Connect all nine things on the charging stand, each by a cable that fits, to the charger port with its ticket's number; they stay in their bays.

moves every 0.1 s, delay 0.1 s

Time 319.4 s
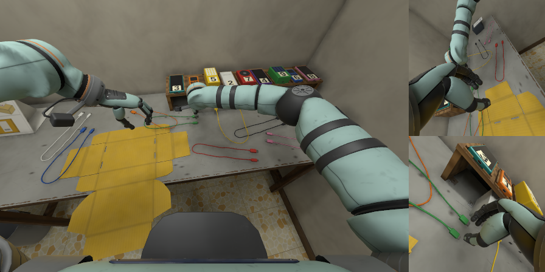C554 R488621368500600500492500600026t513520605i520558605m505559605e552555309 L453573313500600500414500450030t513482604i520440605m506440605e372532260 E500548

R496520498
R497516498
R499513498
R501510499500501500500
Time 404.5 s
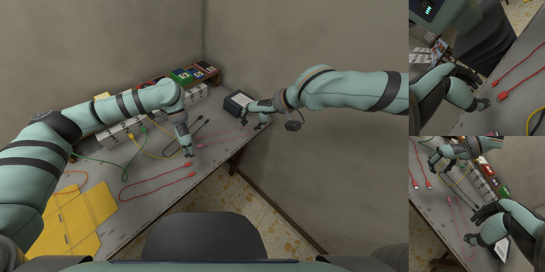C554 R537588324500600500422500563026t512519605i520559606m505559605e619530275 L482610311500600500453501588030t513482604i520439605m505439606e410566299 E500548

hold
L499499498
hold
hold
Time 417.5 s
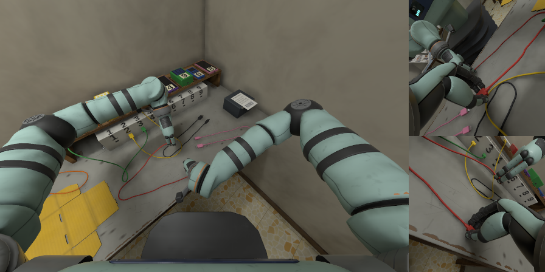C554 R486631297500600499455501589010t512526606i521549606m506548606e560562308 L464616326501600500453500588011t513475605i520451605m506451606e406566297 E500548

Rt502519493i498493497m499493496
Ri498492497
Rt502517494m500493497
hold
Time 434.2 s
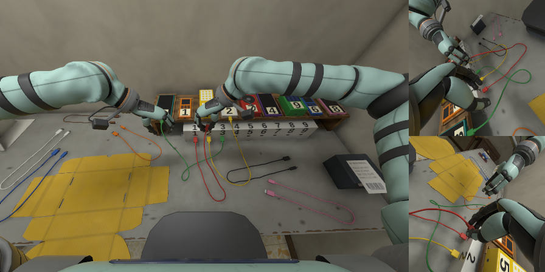C554 R495589322501600499400501500007t513529605i520548605m506548604e588543303 L460584314500600500402500478029t513481604i519440605m505440606e376538271 E500548

R456505506501497501500 L458487487500491500500
R463506505501498501500 L465489489500492500500
R472504504 L474492491499494501500
R486501503 L486495495499497501500
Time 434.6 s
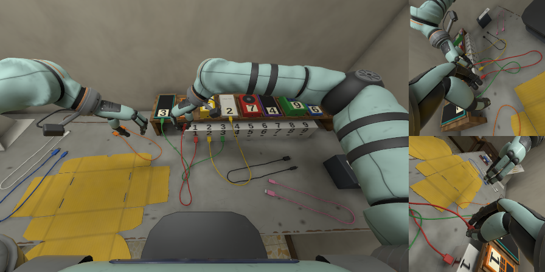C554 R480591324501600499400501496007t513529605i520548605m506548604e575545308 L446580310501600501405501467029t513481604i519440605m505440606e371533256 E500548

R497500501501500501500
Rt500513496i499494498m499494498
Rt500510497i499495498m499495498 L502498499
hold
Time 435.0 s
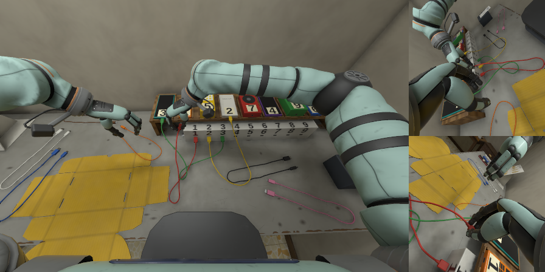C554 R477592324500600500400500496007t513529605i521548605m505548605e571546308 L443580309500600500406500466028t513481604i519440605m505440606e370531252 E500548

hold
R502498498
L501499498
R502498499
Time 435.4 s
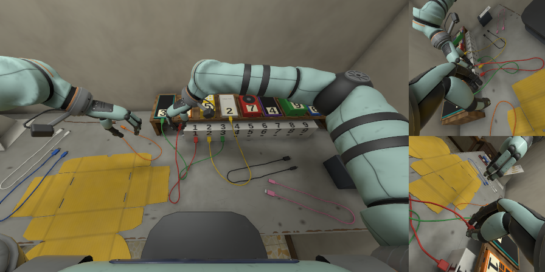C554 R477592324500600500400500496007t513529605i521548605m505548605e571546309 L443580309500600500406500466029t513481604i519440605m505440606e370531252 E500548

hold
hold
R502503505501497500500 L501498499
R503509512502495500500
R505513518503493500500t500511496
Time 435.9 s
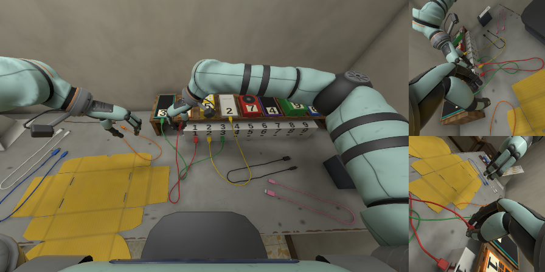C554 R478592326500600501400500494007t513529605i521548605m505548605e571547309 L443580309500600500406500466029t513481604i519440605m505440606e370531252 E500548

R505515521503492500500t500513496i498494498m500493497
R504514519502493500500t500515495i498493498
R504511516503494500500i498493497m500492496
R503507512503497500500
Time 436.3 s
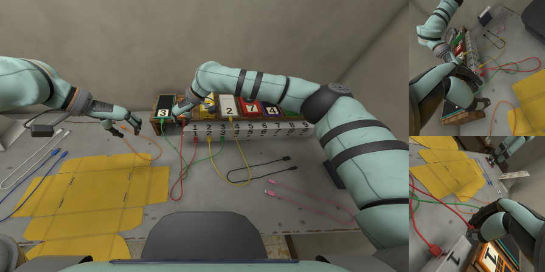C554 R479599334500600504401500483007t513529605i520548605m505548605e568554309 L443580309500600500406500466029t513481604i519440605m505440606e370531251 E500548

R501504508503499500500
R500503505503500500500t500513496i499494498m500494497
R501501503503500500500t499510497i499495499m500495498
R501500501e499497500
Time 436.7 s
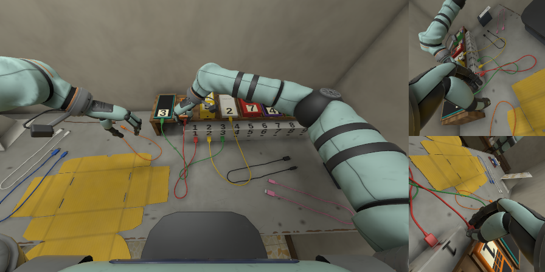C554 R479602340500600508402501480007t513529605i521548605m505548605e566556309 L443580309500600500406500466029t513481604i519440605m505440606e370531251 E500548

hold
hold
hold
R502498499
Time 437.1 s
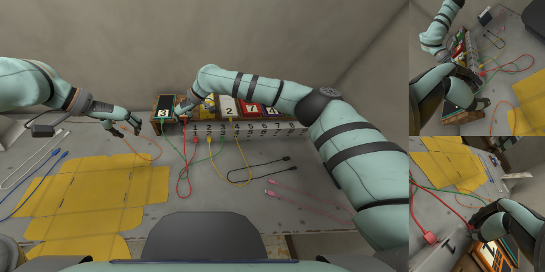C554 R479603340500600509402501480007t512529605i521548605m505549605e566555309 L443580309500600500406500466029t513481604i519440605m505440606e370531252 E500548

R503497499
R503498499
hold
R501498501
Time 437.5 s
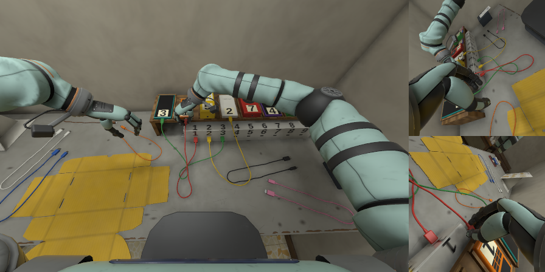C554 R480603340500600509402501480007t512529605i521548605m505549605e566555309 L443580309500600500406500466029t513481604i519440605m505440606e370531252 E500548

R501498503
R501498502
R502499502t500511496
R503499502t500513495i498493497m500493497
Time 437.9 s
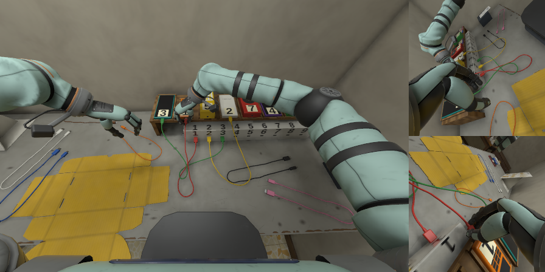C554 R480603341500600509402501480007t513529605i521549606m505549605e566555309 L443580309500600500406500466029t513481604i519440605m505440606e370531252 E500548

R503499502t500514495
R503499502t500514495i498492496m499492496
Rm499491496
hold
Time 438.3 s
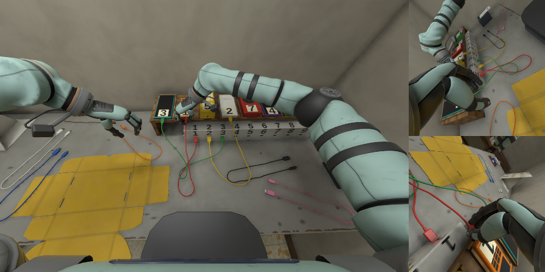C554 R480603342499600509402501480007t513530604i521549605m505549605e566556309 L443580309500600500406500466029t513481604i519440605m505440606e370531252 E500548

hold
R502499503t501521492i497489496m499488494
R502499504500500500500t501522491i496488496
R502499505500499500500i496487495m499487493
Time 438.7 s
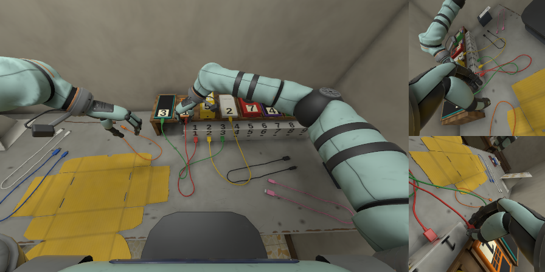C554 R480603342499600509402501480006t513530604i521549605m505549605e566556309 L443580309500600500406500466029t513481604i519440605m505440606e370531252 E500548

R502500506
Ri497484493
Rt498518492i498491496m501486493
Rt496517492
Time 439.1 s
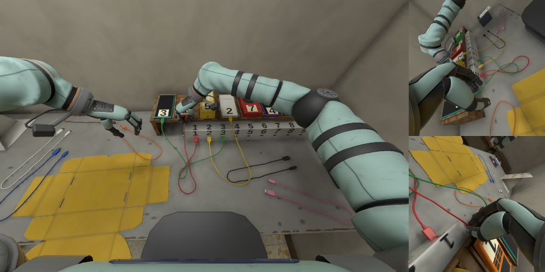C554 R480603343499600508402501478000t517534603i520545604m502549605e565556309 L443580309500600500406500466028t513481604i519440605m505440606e370531252 E500548

R502498501t495516493m502486493
Rt495511496i498493497m504489495
Rt498504499i500497499m502497499
Rt500499500i501500500m500502500
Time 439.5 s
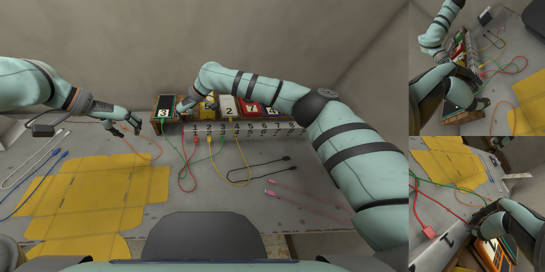C554 R480603343499600509402501479000t518535604i519546604m502547605e565556309 L443580309500600500406500466029t513481604i519440605m505440606e370531252 E500548

Rt499499499i501501500m499502500
Rt498498500i500502500m499503500
Rt498498500i500503500m499503500
Rt497493500i500507500m499506500
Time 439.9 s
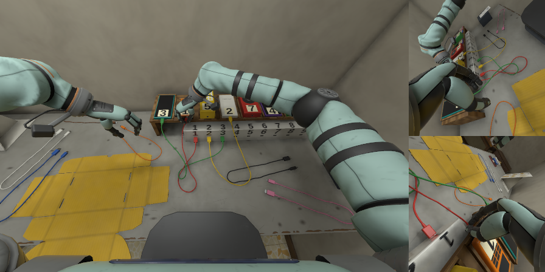C554 R480603343499600509402501479004t518533603i520548605m501551605e565556309 L443580309500600500406500466029t513481604i519440605m505440606e370531252 E500548

Rt496487500i500509500m501510500
Rt496489501i500508501m503511500
Ri500505501m504505501
Ri500503501m504503501
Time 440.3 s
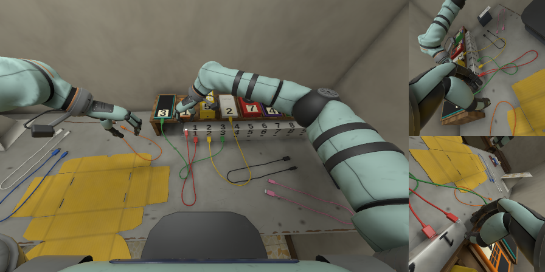C554 R480603343499600509402501479023t514522604i520556605m502559604e565556309 L443580309500600500406500466029t513481604i519440605m505440606e370531252 E500548

hold
Ri500501500m502500500
Rm500498500
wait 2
R501497483499500500500
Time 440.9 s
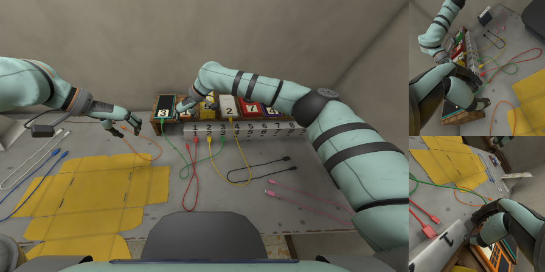C554 R480603343499600509402501479026t513520604i520558605m505559605e565556309 L443580309500600500406500466029t513481604i519440605m505440606e370531252 E500548

R500497468497500500500
R499504466496502500500
R497514470496504500500
R498524481496503500500
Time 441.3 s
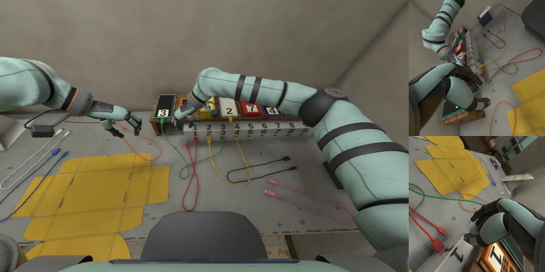C554 R479605331500600505402501481026t513520604i520558605m505559605e569557308 L443580309500600500406500466029t513481604i519440605m505440606e370531252 E500548

R499528492496502500500
R500518497
R500505498
hold
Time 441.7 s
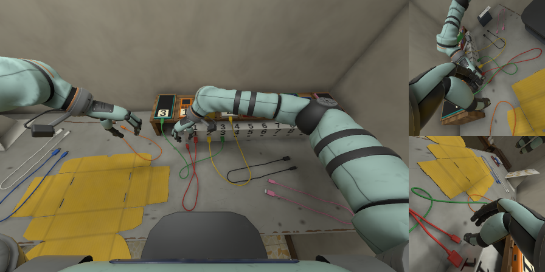C554 R479614327500600501401500484026t513520604i520558605m505559605e569562307 L443580309500600500406500466028t513481604i519440605m505440606e370531251 E500548

R501498499500500500500
hold
R501500499
R502506500
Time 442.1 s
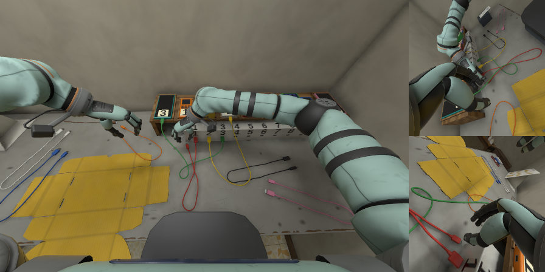C554 R479614328500600501401500484026t513520604i520558605m505559605e569562307 L443580309500600500406500466029t513481604i519440605m505440606e370531252 E500548

R502513501
R502519501
R502522501
R502519501
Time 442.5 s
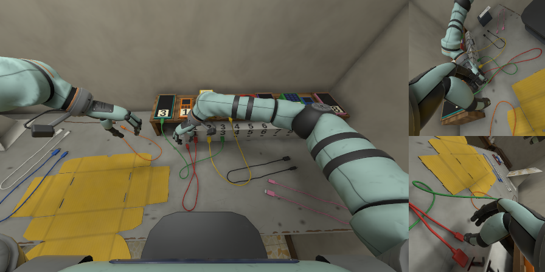C554 R479620328500600500401500484026t513520604i520558605m505559605e568566307 L443580309500600500406500466029t513481604i519440605m505440606e370531252 E500548

R501516501
R501513500
R501511499t499500500
R502508500
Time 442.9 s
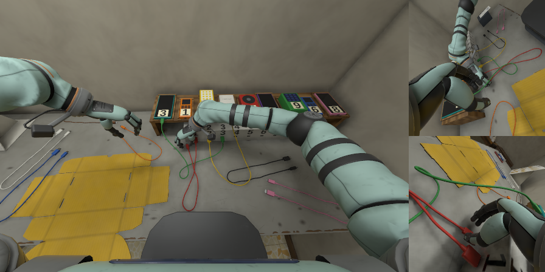C554 R479628329500600500401500484025t513521604i520558605m505559605e567571305 L443580309500600500406500466029t513481604i519440605m505440606e370531252 E500548

R502505500t499498500e498501500
R502503499
Rt499496501
hold
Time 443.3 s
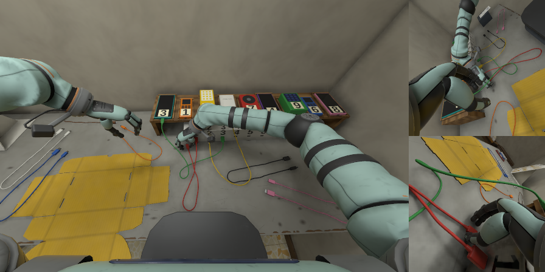C554 R479631329500600501401500484024t513522604i520558605m505559605e566572305 L443580309500600500406500466029t513481604i519440605m505440606e370531252 E500548

R503499500
Rt500502500i500497500m500497500
R503499499t500506500i500495500m500495500
Ri500494500m500495500
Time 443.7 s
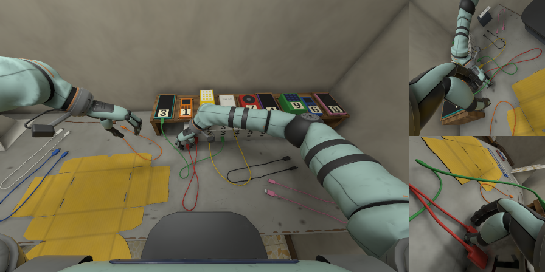C554 R479631329500600501401501484022t513522605i520557605m505557605e566572305 L443580309500600500406500466029t513481604i519440605m505440606e370531252 E500548

Rt500505500i500494500m500495500
Rt500506500i500494500m500495500
Rt500506500i500494500m500495500
Rt500507499i500494500m500495500
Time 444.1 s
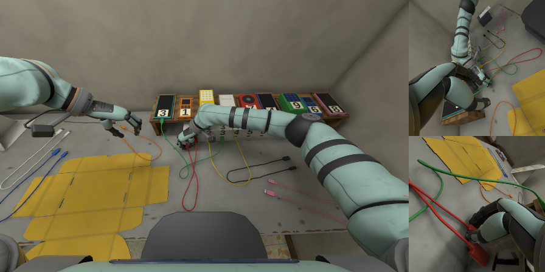C554 R479631329500600501401500484012t513526605i520550606m505551606e566572305 L443580309500600500406500466029t513481604i519440605m505440606e370531252 E500548

R500500498t500503499i500495500m500500499
Rt501511497i499497498m500497498
Rt502517494i498495497m500494497
Rt503522492i498493496m500492496
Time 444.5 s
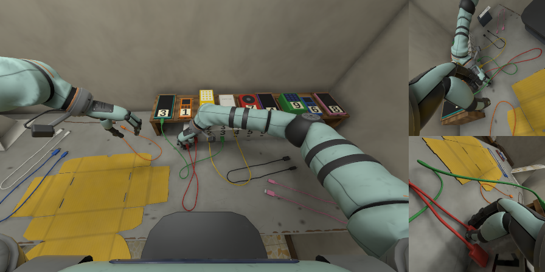C554 R479631329500600501401500484009t512527605i520548606m505550605e566572305 L443580309500600500406500466029t513481604i519440605m505440606e370531252 E500548

Rt502517495i499494498m499494498
Rt500505499i500497499m499498499
Rt500498500i500500501m500501500
Rt500497500i500501500m500501500
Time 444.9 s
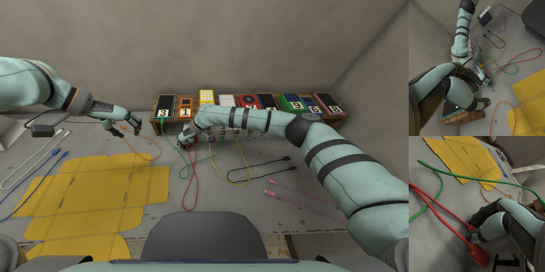C554 R479631329500600501401500484009t512528605i521549606m505551605e566572305 L443580309500600500406500466029t513481604i519440605m505440606e370531252 E500548

Rt500497500i500501500m500502500
Rt500497500i500503500m500502500
Rt500494500i500506500m500505500
Rt500495500i500507500m500503500
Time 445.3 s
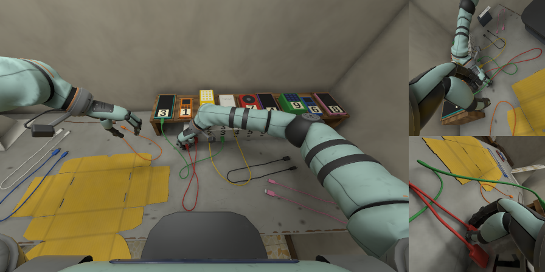C554 R479631329500600500401500484013t512526605i520550606m505553605e566572305 L443580309500600500406500466029t513481604i519440605m505440606e370531252 E500548

Rt501496500i499507500m500501500
hold
Ri499503500
hold
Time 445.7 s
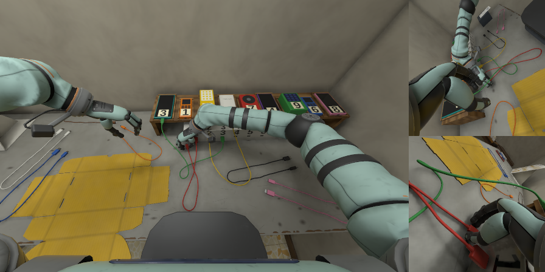C554 R479631329500600501401500484020t513523604i519556605m505555605e567572305 L443580309500600500406500466029t513481604i519440605m505440606e370531252 E500548

Rt501499500i500501500
hold
Ri501500500
Rt500503499m500498499
R502498499t500508498i500497499m500496498
R502498500t501513497i499494499m500494498
R501498501t501512496m500495498
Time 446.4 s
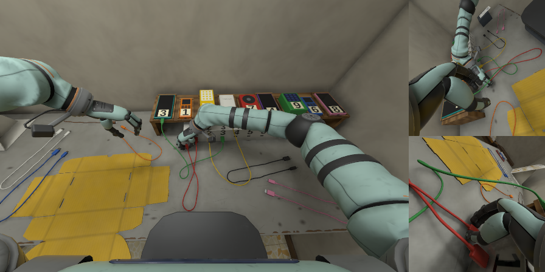C554 R480631329500600501401500484013t513528603i520555605m505553604e567572305 L443580309500600500406500466029t513481604i519440605m505440606e370531252 E500548

Rt500506498m500496499
R500499500t499500500i500499500m500498500
Rt499498501i501500500m500499500
Rt499498501
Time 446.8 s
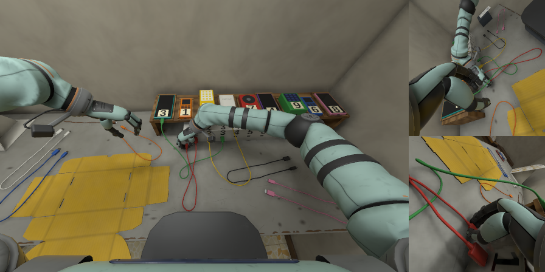C554 R479631329500600500401500484010t514530603i519553605m505552605e566572305 L443580309500600500406500466029t513481604i519440605m505440606e370531252 E500548

Rt499500500
hold
Rm500499500
Rt500504499i499499499m500497499
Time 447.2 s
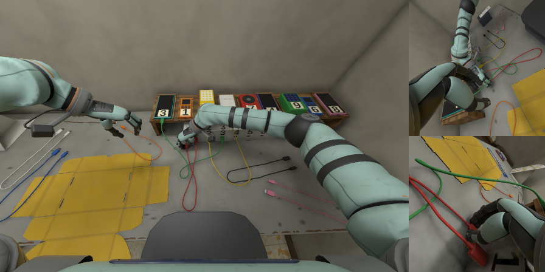C554 R479631329500600500401500484012t513528604i520553605m505552605e566572305 L443580309500600500406500466029t513481604i519440605m505440606e370531252 E500548

Rt500505499i499498500
hold
Rm500497499
Rt500506498i500498499m499496499
